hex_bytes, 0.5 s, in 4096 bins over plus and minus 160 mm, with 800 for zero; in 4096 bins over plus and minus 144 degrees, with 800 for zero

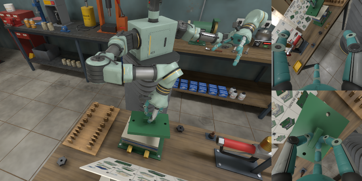R 68 531 415, -29 94 -18, 9 21 97, 11, tips 0 -18 148, 4 10 145, -6 10 144. L 501 344 695, -61 61 -51, -64 0 77, 142, tips 0 82 147, 71 -41 147, -71 -41 147. Base. Camera 747, 0 66 75, 100 0 0

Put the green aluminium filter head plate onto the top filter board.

8B382486A7E8812861E61800800800800800800800800800803800803800800800000800800800800800800800800800800800800
